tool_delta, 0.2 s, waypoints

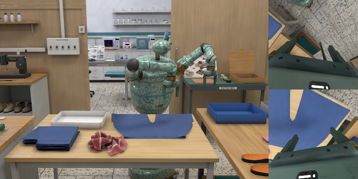R 264 504 1939, 0 100 0, 84 0 55, 110. L 620 475 2207, 0 100 0, 84 0 55, 110. Base. Camera 1490, 0 23 97, 100 1 0

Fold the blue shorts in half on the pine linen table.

R500500500500500500500 L500500500500500500500 B502498533
